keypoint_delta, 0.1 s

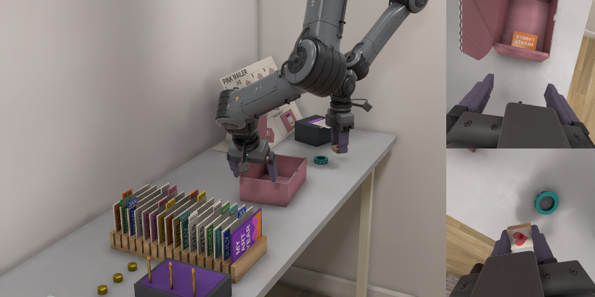R 360 702 1904, 0 100 0, -31 0 95, 39. L 71 641 1550, 18 87 46, 93 0 -36, 94. Base. Camera 1552, -1 34 94, 100 3 0

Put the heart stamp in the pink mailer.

R452483493505500513497500488 L500500500 B500500500
